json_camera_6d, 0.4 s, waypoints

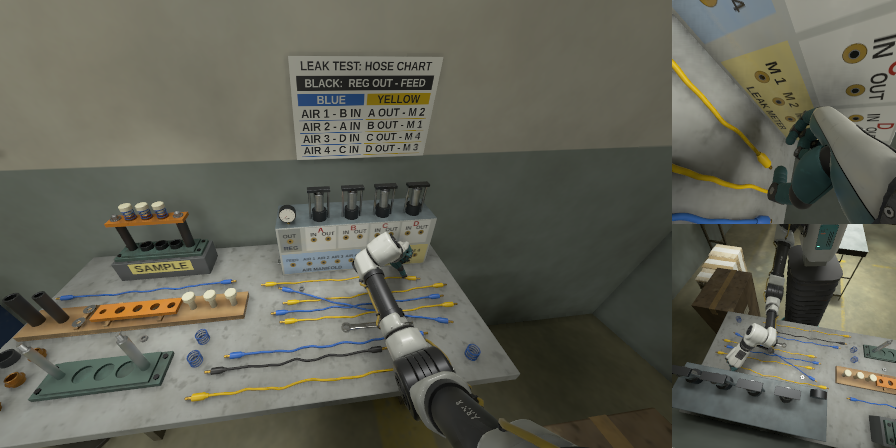R 232 152 836, 54 71 44, 7 -57 82, 18, tips 17 24 106, 17 71 108, 6 44 74, -10 40 66, -22 39 60. Base. Head -22 33. Camera 1498, 1 -83 -56
{"arm": {"position": [0.232, 0.152, 0.836], "rotation": [-0.838, 0.412, 0.357, 0.072, -0.565, 0.822], "gripper": 0.018, "thumb": [0.017, 0.024, 0.106], "index": [0.017, 0.071, 0.108], "middle": [0.006, 0.044, 0.074], "ring": [-0.010, 0.040, 0.066], "little": [-0.022, 0.039, 0.060]}, "base": [0.000, 0.000, 0.000], "head": [-0.385, 0.578]}

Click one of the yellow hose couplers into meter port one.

{"arm": {"position": [0.243, 0.162, 0.846], "rotation": [-0.795, 0.471, 0.382, 0.064, -0.562, 0.825], "gripper": 0.018, "thumb": [0.017, 0.023, 0.106], "index": [0.017, 0.070, 0.108], "middle": [0.006, 0.044, 0.074], "ring": [-0.010, 0.040, 0.066], "little": [-0.021, 0.039, 0.060]}, "base": [0.000, 0.001, -0.001], "head": [-0.385, 0.579]}
